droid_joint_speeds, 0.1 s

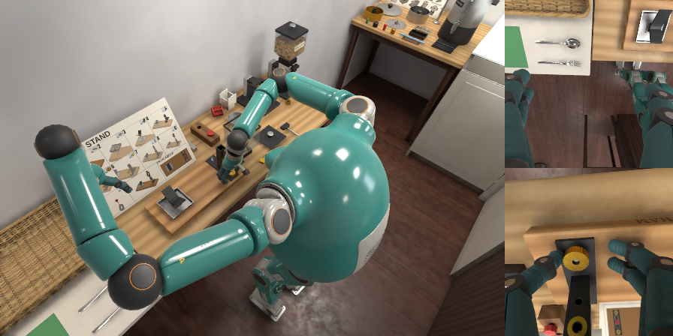R joints 94 27 -88 112 69 -80 18, 351 35 59, 17 1 -98, 0 100 1, 50, tips 0 -38 146, 12 30 146, -12 30 147. L joints -31 109 67 93 -69 110 -74, 333 494 380, 0 -1 -100, 0 -100 1, 126, tips 0 75 145, 12 -74 147, -12 -74 147. Torso joints 469. Base. Camera -196 552 1059, 40 -48 -79, -73 -68 4

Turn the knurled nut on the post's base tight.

[0.00, -0.12, -0.01, -0.01, -0.03, -0.04, 0.11, 0.73, 0.000, 0.000, 0.000, 0.000, 0.000, 0.000, 0.000, 0.000, 0.000, -0.01, 0.00, -0.01, -0.01, 0.00, -0.01, -0.02, 0.00, 0.000, 0.000, 0.000, 0.000, 0.000, 0.000, 0.000, 0.000, 0.000, 0.000, 0.000, 0.000, 0.00]
